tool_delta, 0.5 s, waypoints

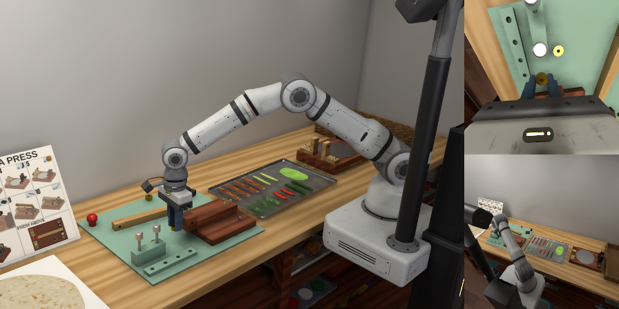R -137 797 1314, 0 100 0, -63 0 77, 24. Base. Camera 890, 2 40 92, 100 -4 0

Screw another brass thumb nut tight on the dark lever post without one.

R387511450500500461476 B500500500
